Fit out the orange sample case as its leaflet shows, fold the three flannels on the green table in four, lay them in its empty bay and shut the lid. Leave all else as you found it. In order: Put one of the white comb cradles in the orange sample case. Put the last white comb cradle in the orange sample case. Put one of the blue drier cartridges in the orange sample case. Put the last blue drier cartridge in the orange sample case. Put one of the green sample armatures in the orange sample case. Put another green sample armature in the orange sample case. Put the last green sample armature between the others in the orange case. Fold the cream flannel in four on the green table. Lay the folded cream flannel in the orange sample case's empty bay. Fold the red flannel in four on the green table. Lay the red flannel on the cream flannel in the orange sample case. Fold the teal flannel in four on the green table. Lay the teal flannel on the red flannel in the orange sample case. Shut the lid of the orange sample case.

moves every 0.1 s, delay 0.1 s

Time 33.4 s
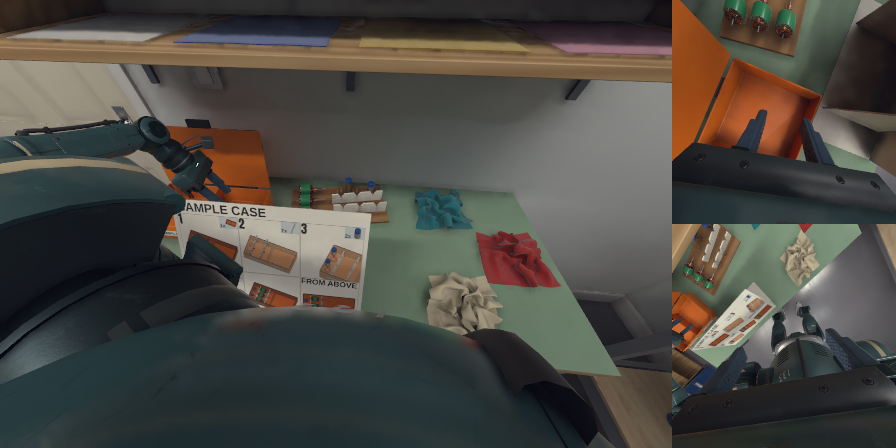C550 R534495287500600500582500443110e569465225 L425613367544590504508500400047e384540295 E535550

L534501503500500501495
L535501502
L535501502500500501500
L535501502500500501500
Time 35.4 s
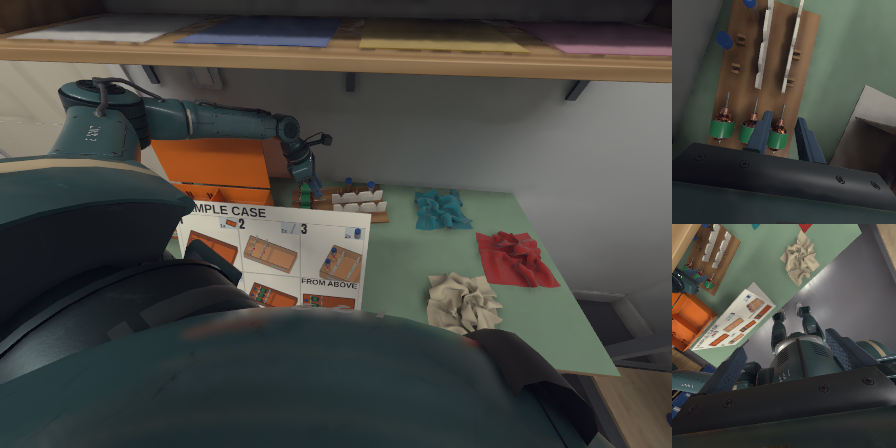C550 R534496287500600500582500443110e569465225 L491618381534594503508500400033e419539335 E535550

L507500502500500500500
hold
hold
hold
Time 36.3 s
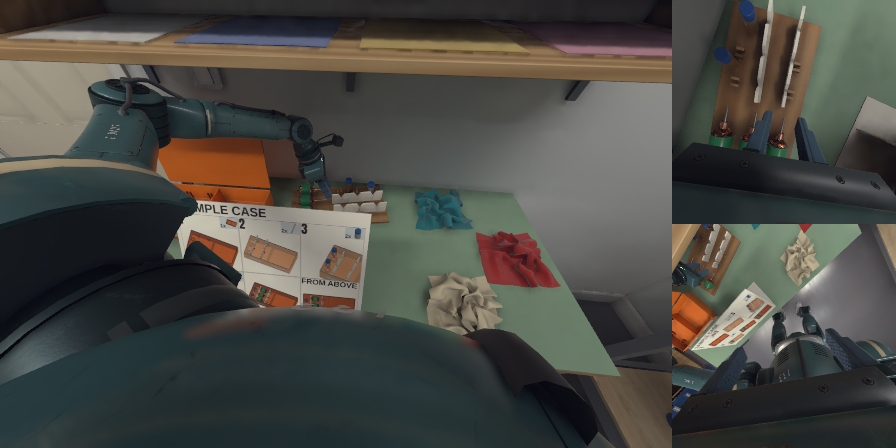C550 R534496287500600500583500443110e569465226 L497620382534594503508500400033e424540338 E535550

L526512502
L526511503501499500500
L526512502
L526513502
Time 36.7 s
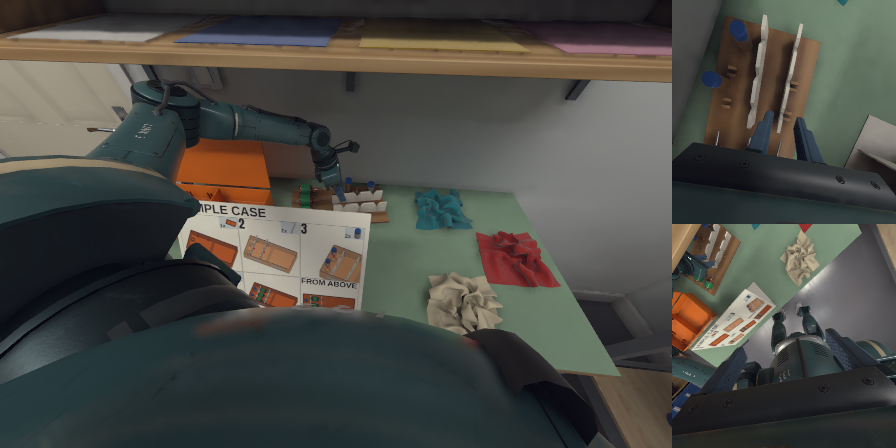C550 R534495287500600500583500443110e569465225 L509626384534594503509500400030e437543342 E535550

L525512502
L524511502
L516507501
hold
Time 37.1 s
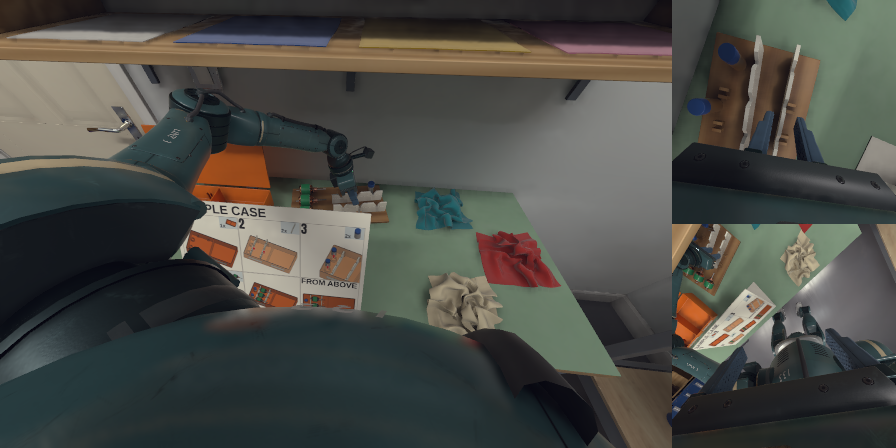C550 R534495287500600500583500443110e569465225 L518630384534594503509500400030e445546344 E535550

hold
hold
hold
hold
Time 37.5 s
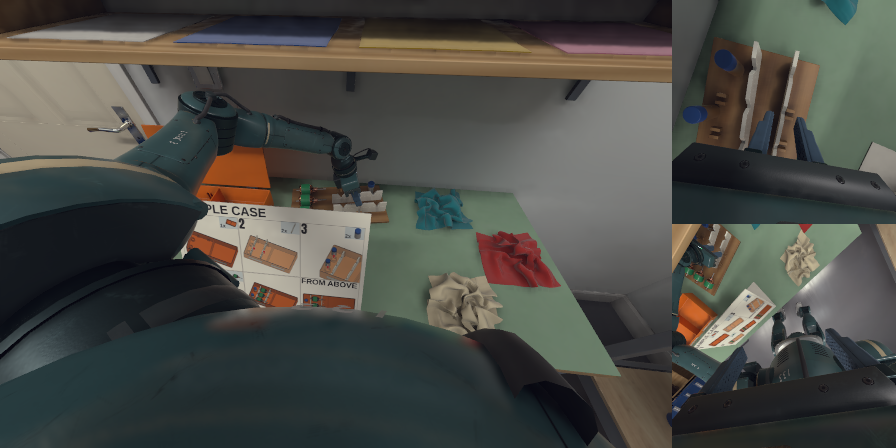C550 R534495287500600500583500443110e569465225 L520631384534594504509501400030e446546344 E535550

hold
Le497508499
Le496513498
L499501500e495513497
Le497508498
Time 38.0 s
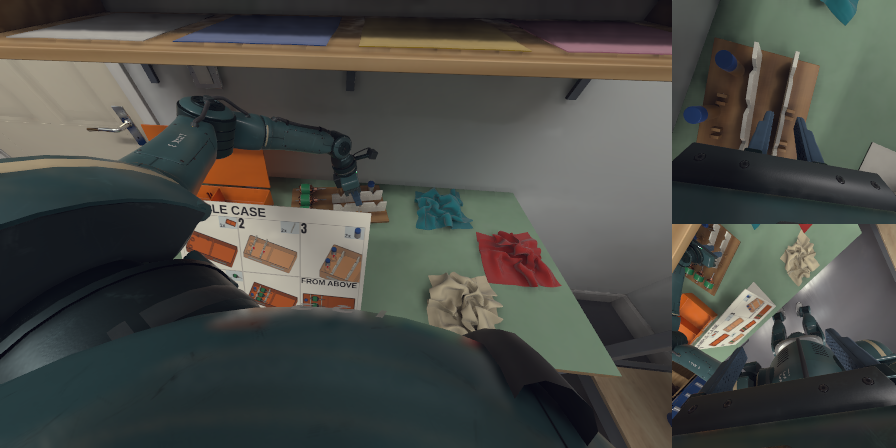C550 R534495287500600500583500444110e569465225 L520631384534594503509501400030e444550343 E535550

hold
hold
hold
L501506501499499500497
L502511501499499500496
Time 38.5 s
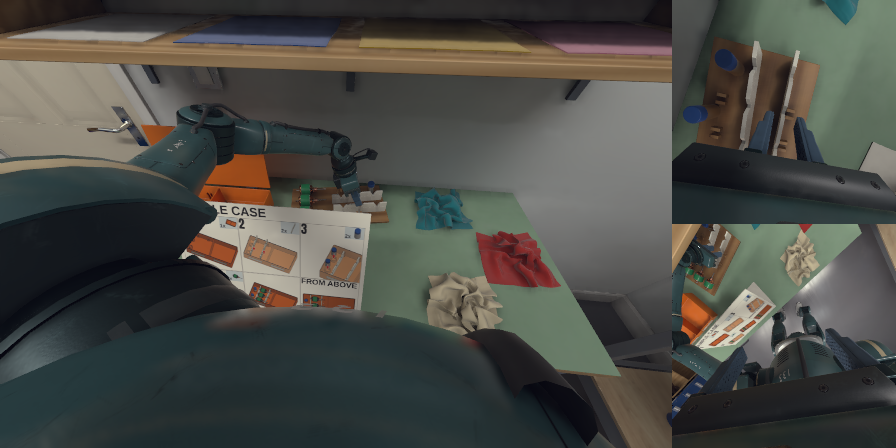C550 R534495287500600500582500443110e569465225 L520631384534594504509501400030e444551343 E535550

L503515500
L503514500
L502514500
L502513499
